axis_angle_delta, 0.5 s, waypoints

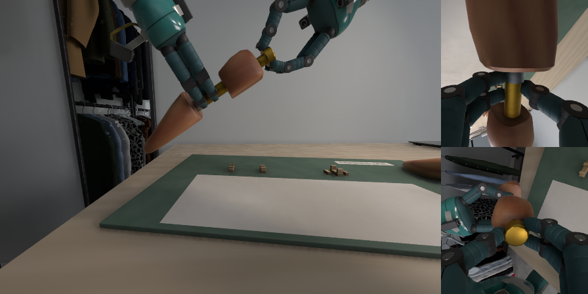R 487 -85 251, 3 80 -60, 25 -59 -77, 19, tips 0 -18 145, 12 18 146, -12 18 147. L 495 27 186, 44 -47 -76, 90 20 39, 13, tips 0 14 145, 12 -16 145, -12 -16 145. Base. Head 0 10. Camera 184 0 145, 98 0 -18, 0 -100 0

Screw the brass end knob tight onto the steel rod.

right position: 0.1 0.0 -0.1; rotation: 0.06 0.83 -0.55 62.0; gripper: 0.4; thumb: 0.0 2.0 -0.9; index: 0.0 -1.5 -0.6; middle: 0.0 -1.8 -0.7
left position: 0.0 0.0 0.1; rotation: -0.89 -0.40 0.23 0.2; gripper: 0.0; thumb: 0.0 -3.2 -1.9; index: 0.0 2.4 -1.0; middle: 0.0 3.0 -1.7
base: 0.0 0.0 0.0
head: -0.1 0.0
